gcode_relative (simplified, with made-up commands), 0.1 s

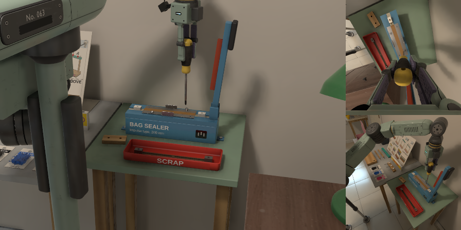R 779 -144 261, -1 -2 -100, 98 -21 0, 30. Base. Camera -449 -498 642, 87 27 -41, 31 -95 3

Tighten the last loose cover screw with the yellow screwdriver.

G91 G1 X1.6 Y-2.5 Z0.4 A-0.1 B0.0 C6.4 S0.8
